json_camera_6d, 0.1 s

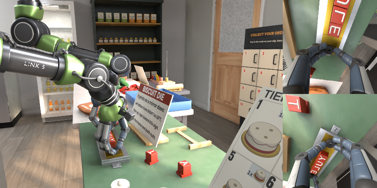R -80 157 622, 1 98 22, -64 17 -75, 16, tips 0 -17 144, 12 16 146, -12 17 146. L -136 123 787, 1 98 21, -91 10 -40, 17, tips 0 18 145, 12 -15 147, -12 -16 146. Base. Camera 328, -2 -98 -21
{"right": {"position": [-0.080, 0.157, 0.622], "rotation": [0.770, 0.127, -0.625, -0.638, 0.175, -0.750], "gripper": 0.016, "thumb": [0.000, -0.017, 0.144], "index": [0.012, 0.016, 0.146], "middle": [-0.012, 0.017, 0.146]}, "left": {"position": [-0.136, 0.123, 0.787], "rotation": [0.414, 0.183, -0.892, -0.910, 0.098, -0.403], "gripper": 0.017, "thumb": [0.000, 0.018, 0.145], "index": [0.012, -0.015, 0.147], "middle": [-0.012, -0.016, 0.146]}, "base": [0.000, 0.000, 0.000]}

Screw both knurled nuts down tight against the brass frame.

{"right": {"position": [-0.080, 0.157, 0.622], "rotation": [0.771, 0.125, -0.624, -0.636, 0.173, -0.752], "gripper": 0.001, "thumb": [0.000, -0.009, 0.142], "index": [0.012, 0.009, 0.144], "middle": [-0.012, 0.009, 0.144]}, "left": {"position": [-0.135, 0.123, 0.788], "rotation": [0.414, 0.183, -0.892, -0.910, 0.098, -0.403], "gripper": 0.001, "thumb": [0.000, 0.011, 0.143], "index": [0.012, -0.011, 0.145], "middle": [-0.012, -0.012, 0.145]}, "base": [0.000, 0.000, 0.000]}
